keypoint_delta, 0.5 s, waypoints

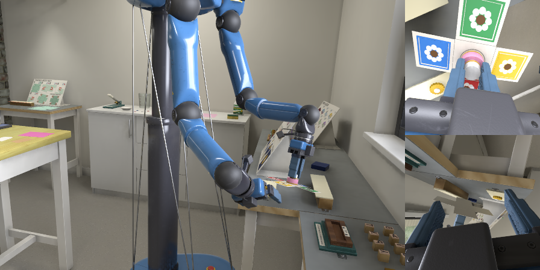R 207 417 922, 57 57 59, -82 40 41, 94. L 353 382 1086, -19 96 -20, -67 -27 -69, 25. Base. Camera 1318, 1 22 98, 100 -4 0

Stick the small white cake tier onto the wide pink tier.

R515550528506496485530406550 L500500500503502503497499497 B500500500
